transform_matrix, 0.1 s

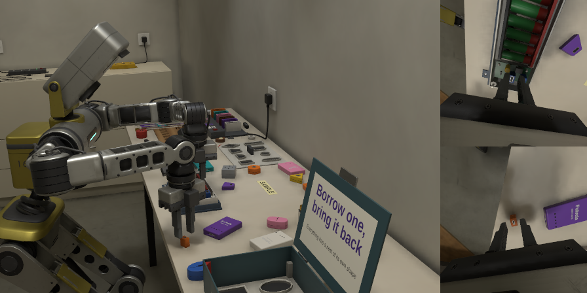R 409 -363 844, 1 0 -100, 71 70 0, 28. L 431 -110 867, 0 0 -100, 96 28 0, 18. Base. Camera 516 -1533 1430, -1 95 -30, 100 0 -3
right matrix: -0.702 0.712 0.006 0.409 0.712 0.702 -0.002 -0.363 -0.005 0.003 -1.000 0.844; gripper: 0.028
left matrix: -0.277 0.961 0.001 0.431 0.961 0.277 -0.002 -0.110 -0.002 0.001 -1.000 0.867; gripper: 0.018
base: 0.000 0.000 0.000

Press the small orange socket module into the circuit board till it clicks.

right matrix: -0.702 0.712 0.005 0.409 0.712 0.702 -0.002 -0.363 -0.005 0.002 -1.000 0.831
left matrix: -0.445 0.895 0.002 0.422 0.895 0.445 -0.001 -0.056 -0.002 0.001 -1.000 0.874
